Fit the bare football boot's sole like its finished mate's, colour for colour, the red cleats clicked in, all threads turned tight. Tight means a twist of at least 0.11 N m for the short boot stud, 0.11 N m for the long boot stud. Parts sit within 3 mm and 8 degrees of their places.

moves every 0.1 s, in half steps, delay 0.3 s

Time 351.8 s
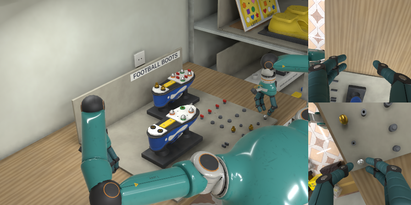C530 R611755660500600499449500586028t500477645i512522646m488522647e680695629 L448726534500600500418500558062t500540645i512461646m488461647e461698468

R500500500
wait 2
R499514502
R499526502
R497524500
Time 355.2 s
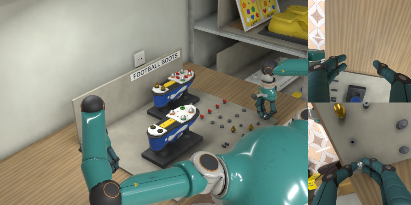C530 R612761660501600500448500585009t500486645i512512646m488513647e680696630 L448726534500600500418500558062t500540645i512461646m488461647e461698468

R479468494500494500500
R461466488500492500500
R439462484500486500500
R420458479500480500500e442484536
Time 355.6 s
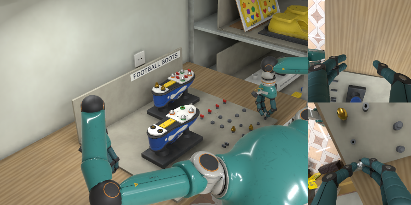C530 R611757660501600500447500585009t500486645i512512646m488513647e679695630 L448726534500600500418500558062t500540645i512461646m488461647e461698468

R410456476500476500500e431480538
R408454475500476500500e425480536
R408456472499478502500
R407458474499478502500
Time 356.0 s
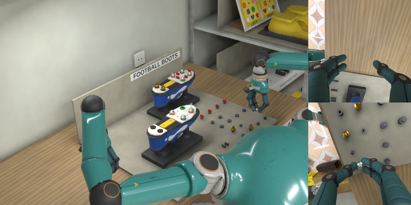C530 R596748656500600500437500578009t500486645i512512646m488513647e667692638 L448726534500600500418500558062t500540645i512461646m488461647e461698468

R407460474500476500500
R407462474500476500500e405478516
R404462474500476500500e406476508
R405462473500476500500e405480503
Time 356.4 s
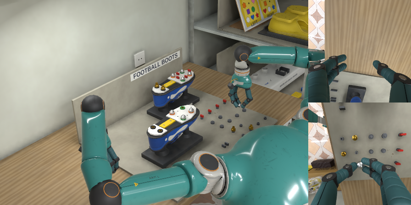C530 R579739651500600500426500567009t500486645i512512646m488513647e653690643 L448726534500600500418500558062t500540645i512461646m488461647e461698468

R405464473499476502500e404484497
R404466474500478500500e404486490
R404468474502478501500e402484483
R405472473502476501500e404488477
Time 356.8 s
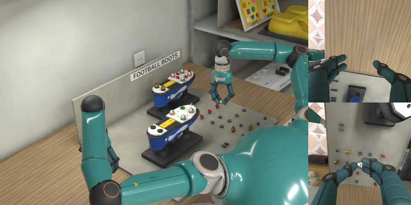C530 R555730644501600500414501551009t500486645i512512646m488513647e626684645 L448726534500600500418500558062t500540645i512461646m488461647e461698468

R411478475500476500500e411492472
R419484478499478502500e417494470
R433492482499482502500
R448502486502486501500
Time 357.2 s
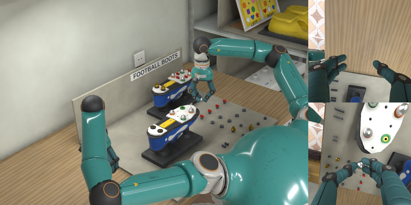C530 R535724638501600500406501535009t500486645i512512646m488513647e605682640 L448726534500600500418500558062t500540645i512461646m488461647e461698468

R467510490502490501500
R484512495
R494508501
R499504502
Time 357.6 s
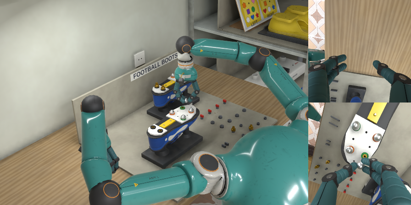C530 R522722635501600500403501523009t500486645i512512646m488513647e595682636 L448726534500600500418500558062t500540645i512461646m488461647e461698468

hold
hold
hold
R498508496
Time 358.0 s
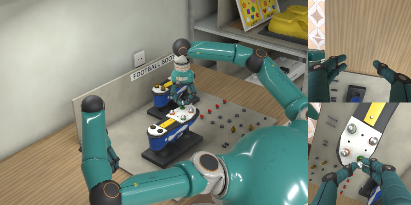C530 R520724634500600500402500521009t500486645i512512646m488513647e593683635 L448726534500600500418500558062t500540645i512461646m488461647e461698468

R496516492
R498514493
R500508497
R500504500
R500504500
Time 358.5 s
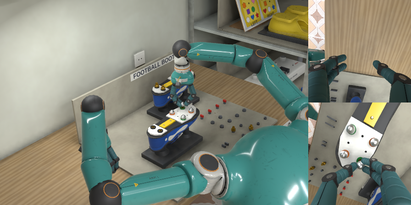C530 R519726634500600500402500522009t500486645i512512646m488513647e593683635 L448726534500600500418500558062t500540645i512461646m488461647e461698468

R500504500
hold
hold
R500502500500544500500
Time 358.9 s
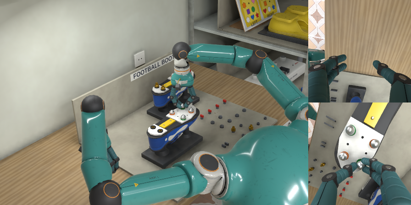C530 R519727633500600500402500522009t500486645i512512646m488513647e593684636 L448726534500600500418500558062t500540645i512461646m488461647e461698468

R500502500500590500500
R498502499500608500500t500507497e500482493
R498502499500608500500t500508497i500495498
R498500499502608501500t500509497m500491497
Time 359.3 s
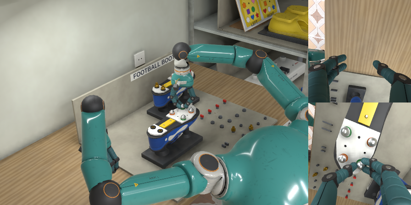C530 R519727633500600500410500543009t500486645i512511646m488513647e593684636 L448726534500600500418500558062t500540645i512461646m488461647e461698468

R498500499500608500500t500508497i500496498m500492497
R498500499500608500500m500491497
R498502499500608500500t500506498i500497499m500493498e502482491
R498502499500608500500
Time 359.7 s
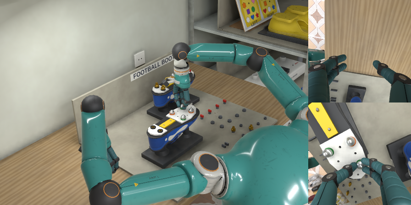C530 R519727633500600500469500595008t500486645i512511646m488513647e593680634 L448726534500600500418500558062t500540645i512461646m488461647e461698468

R498500499500608500500t500507497i500496499m500492497
R498502499500608500500i500495498m500491497
R500502497502606501500t500508497i500494498m500490496e501480488
R500500497502606501500
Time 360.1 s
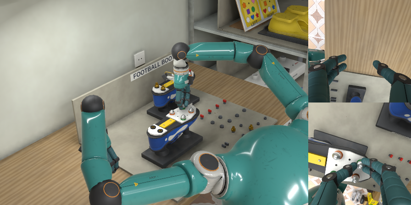C530 R518727633500600500556500583009t500487645i512512646m488513647e593676632 L448726534500600500418500558062t500540645i512461646m488461647e461698468

R500500497500608500500
R498500499500608500500m500491497
R500500497500608500500e497480485
R500500497500606500500
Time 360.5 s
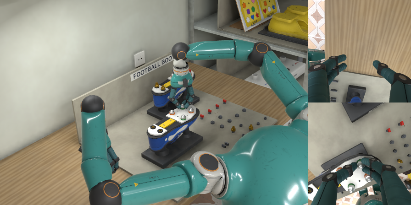C530 R518727633500600500598500517008t500487645i512512646m488513647e593673630 L448726534500600500418500558062t500540645i512461646m488461647e461698468

R500500497500606500500
R500500497500608500500
R500500497500608500500e497478480
R500500497500606500500e498484486
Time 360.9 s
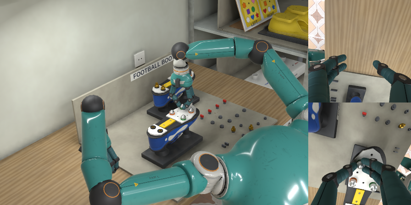C530 R519727634500600500581500441008t500486646i512511646m488512647e593669627 L448726534500600500418500558062t500540645i512461646m488461647e461698468

R500500497500608500500
R500502497500608500500e502502501
R500500497502606501500
R500500497500606500500e500502503
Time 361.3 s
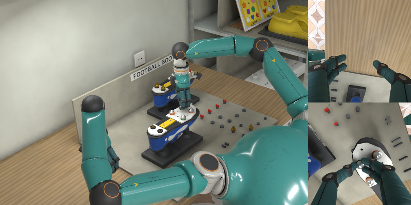C530 R519727634500600500512500401008t500486646i512511646m488512647e593666624 L448726534500600500418500558062t500540645i512461646m488461647e461698468

R500502497500608500500
R500502497500608500500
R500500497500600500500
R498500499500562500500
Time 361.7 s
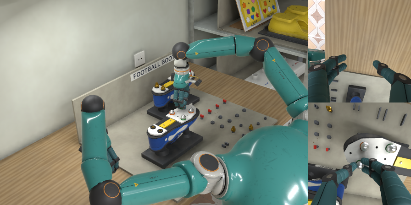C530 R519727634500600500445500416008t500486646i512511646m488512647e594666624 L448726534500600500418500558062t500540645i512461646m488461647e461698468

R498500499500522500500i500498499m500493498
Ri500497499m500493497
Rt500510496m500492497
Rt500507497i500497499m500494498
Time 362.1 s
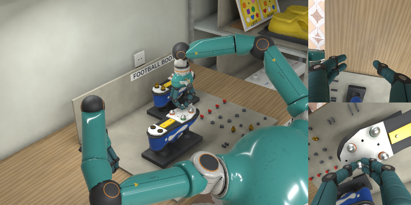C530 R519727634500600500408500460009t500486646i512511646m488512647e593663622 L448726534500600500418500558062t500540645i512461646m488461647e461698468

Rt500502499i500499499m500498499
R498502499500490500500t500499500i500501500m500501500
R500500500500454500500t500498500i500502500m500502500
R499500502500416500500t500497500i500504500m500504500
R499500502500398500500t500497500i500505500m500505500
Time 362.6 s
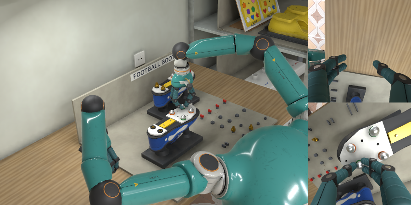C530 R519727634500600500409500460010t500485646i512511646m488512647e593663622 L448726534500600500418500558062t500540645i512461646m488461647e461698468

R499498502500394500500t500497500i500505501m500505500
R499498502500394500500
R499500502500396500500t500500499
R499500502500396500500i500501500
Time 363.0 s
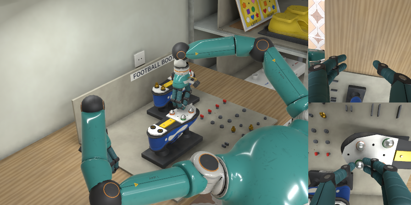C530 R519727634500600500458500409019t500480646i512516646m488517647e594667626 L448726534500600500418500558062t500540645i512461646m488461647e461698468

R497500500500394500500i500501500e496514509
R498500499498394499500m500500499
R500500497500394500500
R498502499500394500500
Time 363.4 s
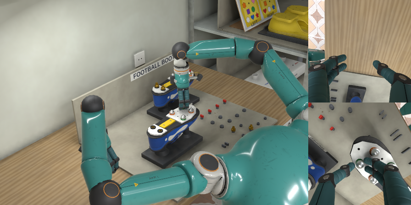C530 R519727634500600500535500406021t500480645i512518647m488519647e594671629 L448726534500600500418500558062t500540645i512461646m488461647e461698468

R498500499500394500500
R498500499500394500500
R500500497500394500500e498510506
R501500498500394500500
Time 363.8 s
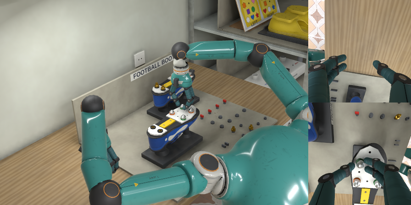C530 R518727633500600500587500450021t500481645i512518647m488519646e593674631 L448726534500600500418500558062t500540645i512461646m488461647e461698468

R501500498500394500500
R501500498498394499500
R501500498498394499500
R501500498500394500500
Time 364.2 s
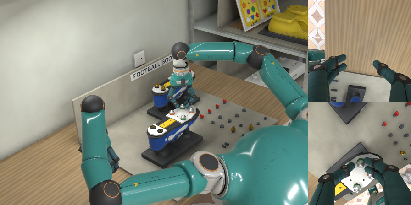C530 R518727633500600500596500527021t500481645i512518647m488519646e593677632 L448726534500600500418500558062t500540645i512461646m488461647e461698468

R501500498500394500500e499510504
R503500500500394500500
R502502501500394500500
R502500501500396500500
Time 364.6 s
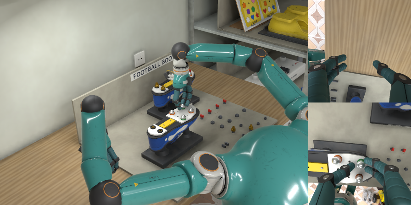C530 R519727633500600500548500588021t500480645i512518647m488519646e592681634 L448726534500600500418500558062t500540645i512461646m488461647e461698468

R502500501498396499500
R503500500498394499500e498508503
R500500500500394500500
R502500501500394500500
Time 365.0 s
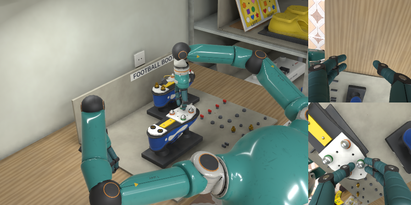C530 R519727633500600500472500596021t500480645i512518647m488519646e592684636 L448726534500600500418500558062t500540645i512461646m488461647e461698468

R502502501498400499500
R502506501500428500500
R500510500500460500500
R502508501500484500500
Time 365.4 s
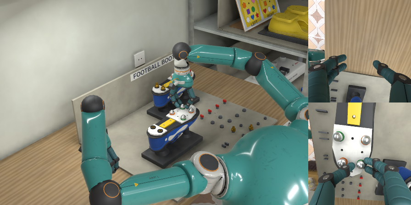C530 R519727633500600500408500540021t500480645i512518647m488519646e592687637 L448726534500600500418500558062t500540645i512461646m488461647e461698468

hold
hold
R500498500t500503500i500496500m500497500
R500494500t500504500m500496500
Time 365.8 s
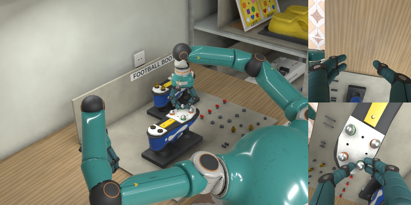C530 R519728633499600500402500522021t500481645i512518646m488519646e592688637 L448726534500600500418500558062t500540645i512461646m488461647e461698468

R500494500500502500500t500504500i500495500
Rt500504500i500495500m500496500
R500498500500502500500t500504500i500495500m500496500
Rt500502500i500500499m500499500
R501500498501502498500t500502499i500497498m500499499
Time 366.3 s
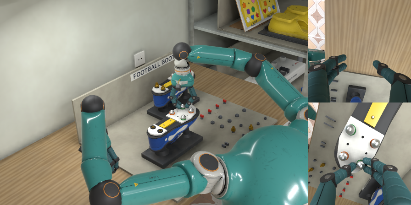C530 R519727633500600500402500522014t500484645i512515647m488516646e592688637 L448726534500600500418500558062t500540645i512461646m488461647e461698468

R501500498500510500500t500505497i500495497m500496498
R498500499500546500500i500494498
R498500499500586500500i500495499e502484494
R500498497500604500500
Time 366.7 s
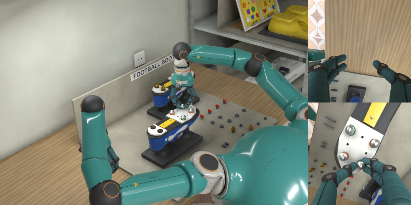C530 R519727633500600500403500523012t500486646i512514647m488515647e592688637 L448726534500600500418500558062t500540645i512461646m488461647e461698468

R500498497502606501500i500496499
R498500499500608500500t500504499
R498500499500608500500t500505499m500495499
R498500499502608501500t500506498i500494498m500495498
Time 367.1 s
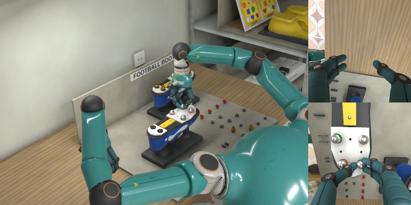C530 R519727633500600500435500576010t500486644i512513646m488514646e592685636 L448726534500600500418500558062t500540645i512461646m488461647e461698468

R498500499502608501500e500482493
R497500500500608500500t500506498m500494498
R497498500500608500500i500493498
R497500500500608500500
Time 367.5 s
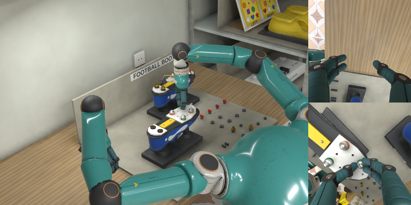C530 R519727633500600500511500599009t500487645i512513647m488514646e593682635 L448726534500600500418500558062t500540645i512461646m488461647e461698468

R499500502502606501500t500505498i500494498m500495498
R500500500502606501500e502480491
R500500500500608500500
R500500500500608500500t500506497
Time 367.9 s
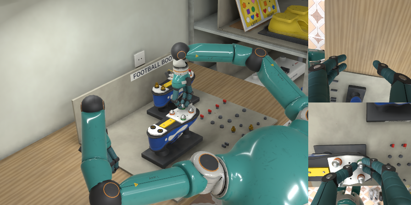C530 R518727633500600500579500561009t500487645i512513647m488514646e592680633 L448726534500600500418500558062t500540645i512461646m488461647e461698468

R500500500500608500500
R500500500500608500500
R500500500500608500500e501480488
R500500500500608500500
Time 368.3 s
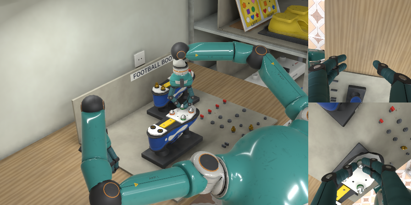C530 R518727634500600500599500485009t500487645i512513647m488513646e593676632 L448726534500600500418500558062t500540645i512461646m488461647e461698468

R501498498502608501500
R501498498502608501500
R501500498500608500500
R501500498500608500500
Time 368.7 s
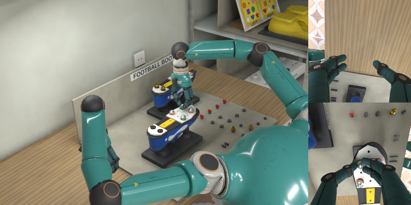C530 R519727634500600500557500418009t500487644i512512647m488513646e593672629 L448726534500600500418500558062t500540645i512461646m488461647e461698468

R501500498500608500500e501476483
R501500496500606500500
R501500496500606500500t500506498i500495498m500497499
R501500496500608500500t500505499i500497499m500498500
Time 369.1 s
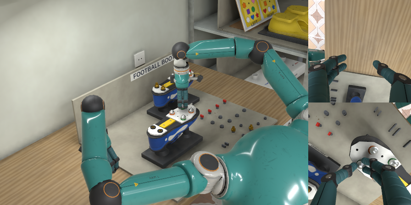C530 R519727634500600500490500401009t500486644i512512647m488513646e594670628 L448726534500600500418500558062t500540645i512461646m488461647e461698468

R501500496500600500500t500506498i500496498
R500498497500564500500t500508497m500497499
Rm500495498
R500500500500504500500t500508497
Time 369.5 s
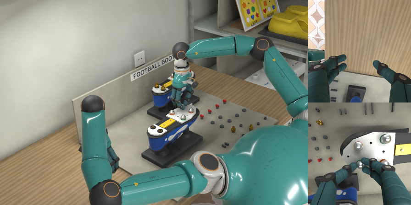C530 R519727634500600500422500438010t500486645i512511646m488513646e594665624 L448726534500600500418500558062t500540645i512461646m488461647e461698468

hold
hold
R498500499500498500500t500506498i500497499m500496499
R498500499500490500500t500502500i500499500m500499500
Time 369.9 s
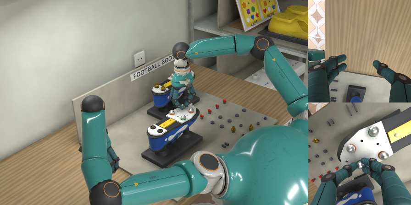C530 R520727634500600500407500463009t500486645i512511646m488514646e594664623 L448726534500600500418500558062t500540645i512461646m488461647e461698468

R497500500500454500500t500499500i500501500m500501500
R497500500500416500500t500498500i500502500m500502500
R499500502500398500500t500497500i500504500m500504500
R498500503500396500500t500499499m500503500e500516513
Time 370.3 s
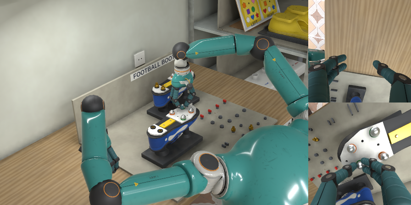C530 R519727633500600500410500456010t500485645i512511646m488514646e594664623 L448726534500600500418500558062t500540645i512461646m488461647e461698468

R498502503500394500500t500499499
R497500500500394500500
R498500499498394499500i500502500
R498500499498394499500i500503500
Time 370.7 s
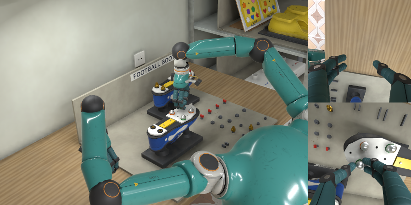C530 R519727634500600500474500403017t500482645i512515646m488517646e594668627 L448726534500600500418500558062t500540645i512461646m488461647e461698468

R497502500500394500500t500499500m500501500
R499500502500394500500t500499501e501514508
R500500500500394500500
R500500497500394500500
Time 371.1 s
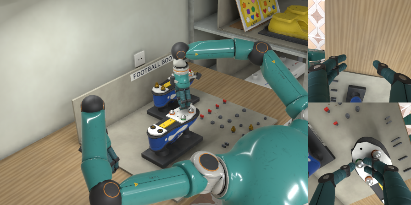C530 R518727634500600500551500414019t500482645i512517646m488518646e593673630 L448726534500600500418500558062t500540645i512461646m488461647e461698468

R500500497500392500500
R500500497498394499500
R501500498498394499500e498512506
R498500499500394500500
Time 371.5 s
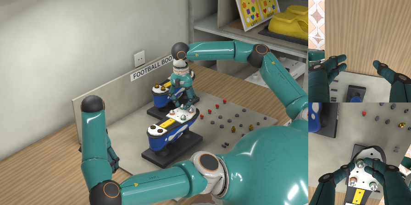C530 R518727633500600500594500467020t500481646i512518646m488518646e593675631 L448726534500600500418500558062t500540645i512461646m488461647e461698468

R501500498500394500500
R501502498500394500500
R501500498500394500500
R501500498498394499500
